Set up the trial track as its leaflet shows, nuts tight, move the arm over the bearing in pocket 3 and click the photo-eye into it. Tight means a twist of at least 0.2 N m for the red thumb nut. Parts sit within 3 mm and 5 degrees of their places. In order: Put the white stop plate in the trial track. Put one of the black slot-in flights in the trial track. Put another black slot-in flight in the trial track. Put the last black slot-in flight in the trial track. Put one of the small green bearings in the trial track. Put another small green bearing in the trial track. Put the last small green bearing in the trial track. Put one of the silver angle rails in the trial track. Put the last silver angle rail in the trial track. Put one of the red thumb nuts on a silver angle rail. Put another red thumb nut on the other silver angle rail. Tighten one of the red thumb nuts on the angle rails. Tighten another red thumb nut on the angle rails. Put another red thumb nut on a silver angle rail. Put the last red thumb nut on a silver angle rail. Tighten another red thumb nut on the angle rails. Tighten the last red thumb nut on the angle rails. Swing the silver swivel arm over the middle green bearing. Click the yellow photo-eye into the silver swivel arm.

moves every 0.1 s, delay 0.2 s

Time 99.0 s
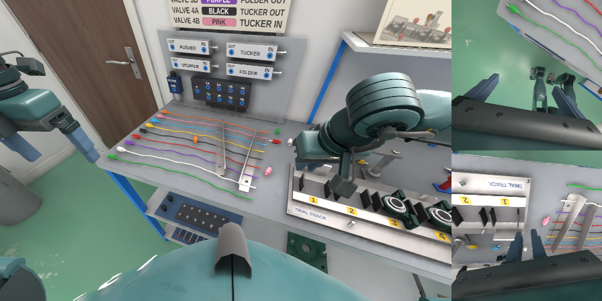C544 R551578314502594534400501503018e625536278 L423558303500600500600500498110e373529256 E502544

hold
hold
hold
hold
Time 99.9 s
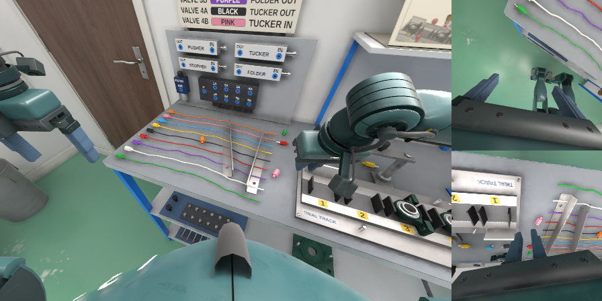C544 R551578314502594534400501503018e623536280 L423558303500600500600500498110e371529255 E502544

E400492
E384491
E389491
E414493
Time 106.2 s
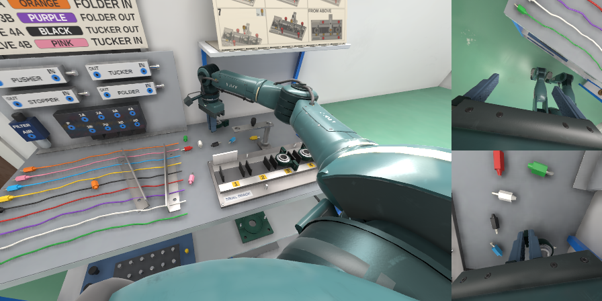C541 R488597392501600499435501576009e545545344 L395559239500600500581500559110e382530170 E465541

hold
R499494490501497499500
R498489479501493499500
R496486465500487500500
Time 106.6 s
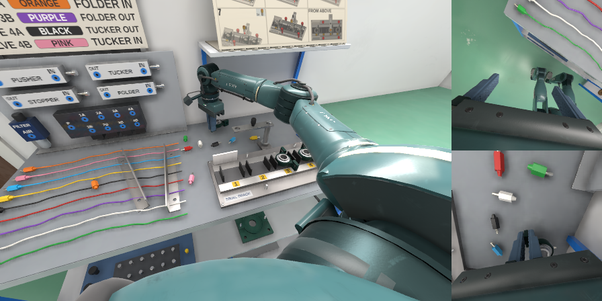C541 R487596392501600499435501576009e545545344 L395559239500600500581500559110e382530170 E465541

R494486456499484500500
R493486451500482500500
R493486450500481500500
R497486450500481500500
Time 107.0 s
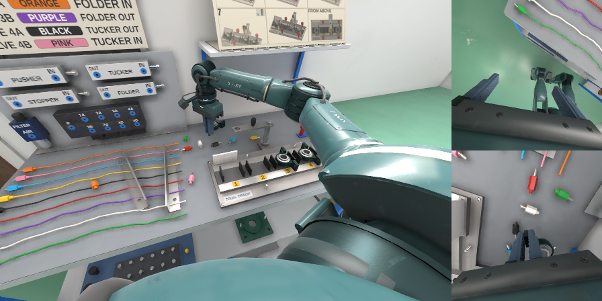C541 R485591377501600500422501562009e552544344 L395559239500600500581500559110e382530170 E465541

R502486452499482499500
R509485456499482499500
R515484459500481500500
R522484462500481500500e525493496
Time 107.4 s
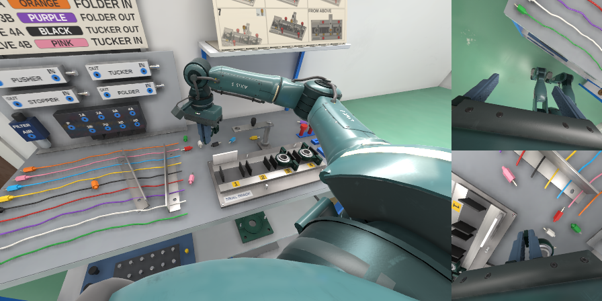C541 R485586356502600500408502539009e557542344 L395559239500600500581500559110e382530170 E465541

R528484464500482500500e527493493
R531485467499482500500e530492491
R532487469499481500500e530496490
R532492472500481499500e529497489
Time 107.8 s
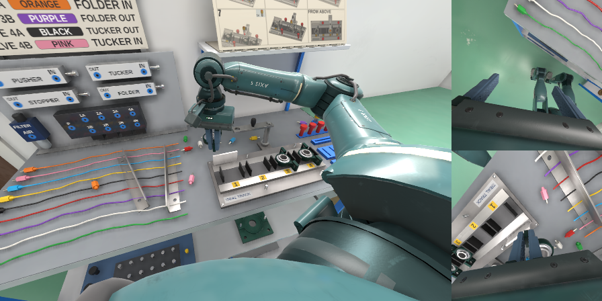C541 R495579341501600500401501514009e567540342 L395559239500600500581500559110e382530170 E465541

R531500474500482499500
R529511477500482500500
R526520482499483500500
R520522488500486500500
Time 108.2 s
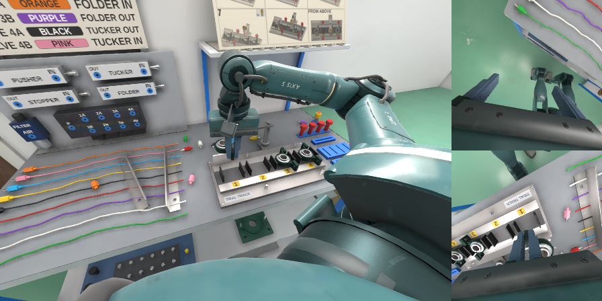C541 R508578329501600500401501487009e579539337 L395559239500600500581500559110e382530170 E465541

R512519493500491500500
R505511497
R502503499500499500500
hold
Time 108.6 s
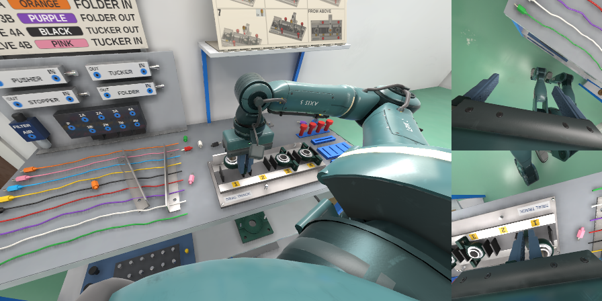C541 R516586325501600499405501470009e589542332 L395559239500600500581500559110e382530170 E465541

R500499500
R500500500
R500506500
R501512499501499501500
R501514499
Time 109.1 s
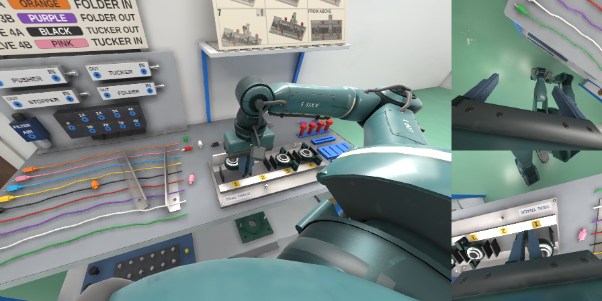C541 R516587325501600499405501470009e589542331 L395559239500600500581500559110e382530170 E465541

R500514500
R500514500
R500513500
R500508500
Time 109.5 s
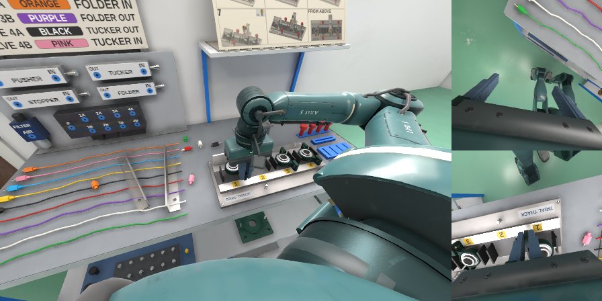C541 R516592324501600500405501469009e591543331 L395559239500600500581500559110e382530170 E465541

hold
hold
R500500500500500500514
R500500500500500500509
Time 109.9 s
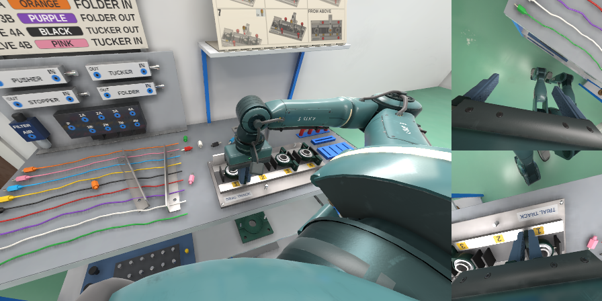C541 R516596324501600500405501469009e591545330 L395559239500600500581500559110e382530170 E465541

hold
hold
R500498500
R500488500
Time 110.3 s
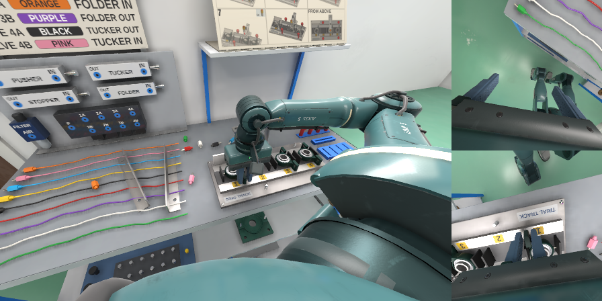C541 R516596324501600500405501469018e591545331 L395559239500600500581500559110e382530170 E465541

R498477501
R486474504
R471477508500500500504
R458488511
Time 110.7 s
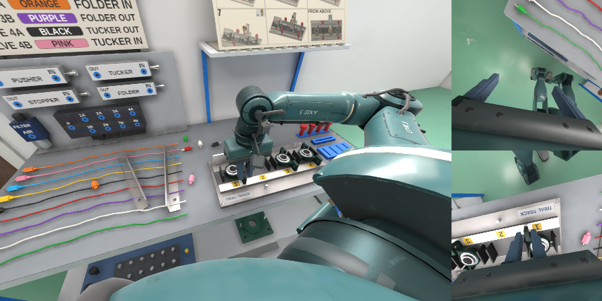C541 R515590325501600500405501469018e590543331 L395559239500600500581500559110e382530170 E465541

R452498513e451498523
R448503514e447499519
R448503514
R448504513
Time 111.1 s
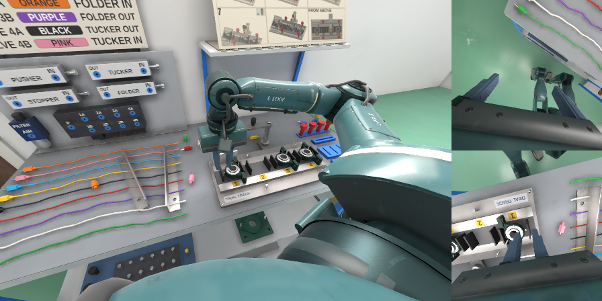C541 R498585330501600500405501469022e573542340 L395559239500600500581500559110e382530170 E465541

R448505514500500500500
R448504514500500500503
R448504515
R449504514
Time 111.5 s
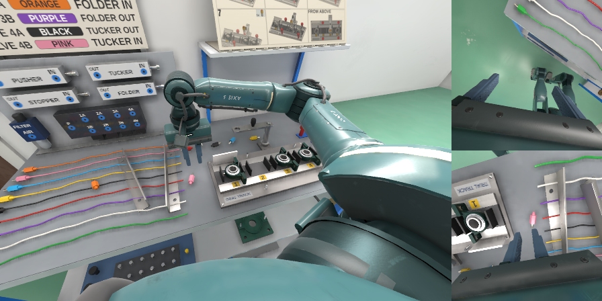C541 R476588335502600500405502469022e552544344 L395559239500600500581500559110e383530170 E465541

R451505514501500501497
R465509510
R478513507
R491511504
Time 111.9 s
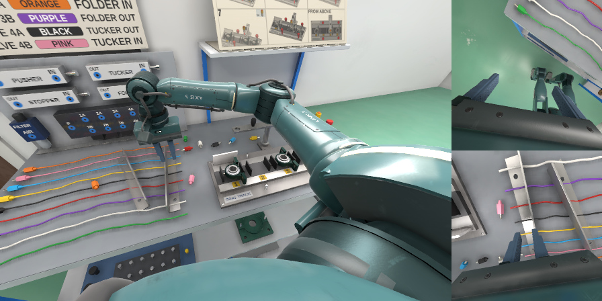C541 R455590340502600500405502469022e531544343 L395559239500600500581500559110e383530170 E465541

hold
R500501500
hold
hold
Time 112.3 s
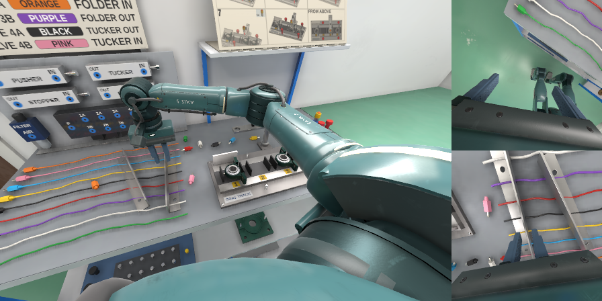C541 R452593341501600500405501469022e526545342 L395559239500600500581500559110e382530170 E465541

hold
R502506495
R504512490
R504517492
R501516497
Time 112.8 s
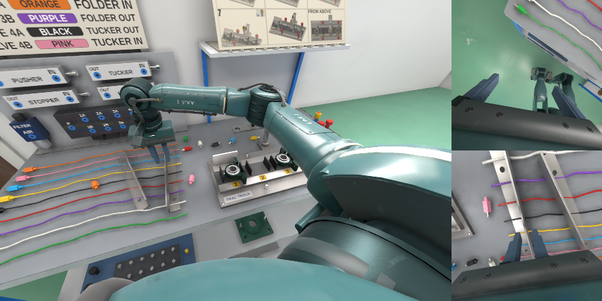C541 R452594341501600500405501469022e526545342 L395559239500600500581500559110e383530170 E465541

R500510499499500500500
R500504500
hold
R500500500500500500478
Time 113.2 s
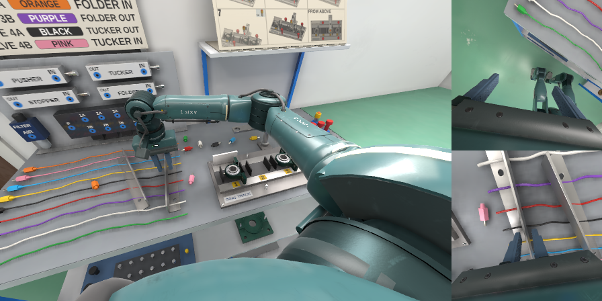C541 R453600338501600500405501469022e527549342 L395559239500600500581500559110e383531170 E465541

hold
hold
hold
hold
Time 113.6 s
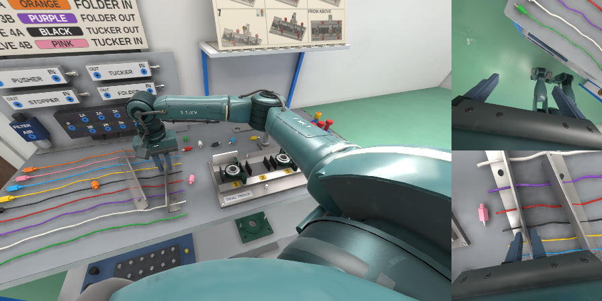C541 R453600338501600500405501469013e527549342 L395559239500600500581500559110e383531170 E465541

hold
R500499500
R500494500
R500488500
R500486500
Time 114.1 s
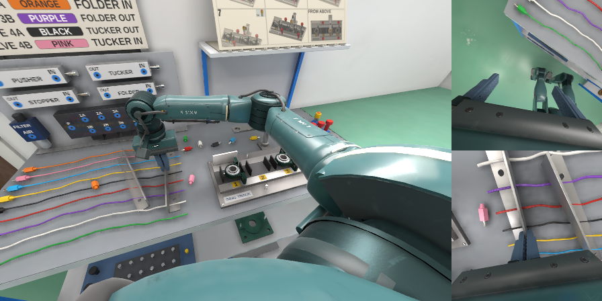C541 R453600338501600500405501469003e527549342 L395559239500600500581500559110e383530170 E465541

R500487500
R500492500
hold
hold
